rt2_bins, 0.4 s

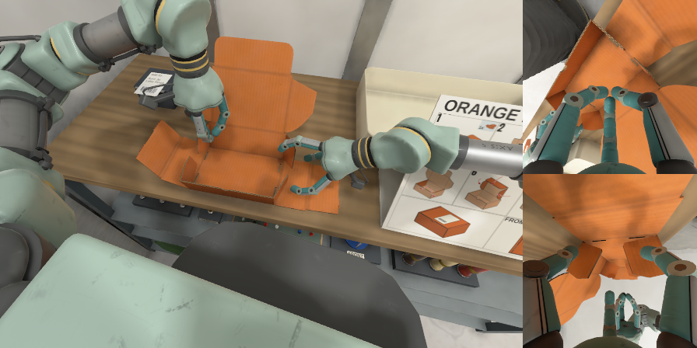R 440 49 912, 6 76 -64, -83 39 39, 99, tips 0 -58 147, 49 29 147, -50 28 147. L 406 248 992, 0 -1 -100, 23 97 -2, 6, tips 0 11 147, 10 -5 147, -9 -5 147. Base. Head 19 55. Camera 94 23 1364, 54 18 -82, 32 -95 0

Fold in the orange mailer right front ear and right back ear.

0 128 128 128 128 128 128 75 128 128 128 128 128 128 128 128 128 129 127 75 131 127 128 245 128 128 128 128 128 128 128 128 128 128 128 128 128 128
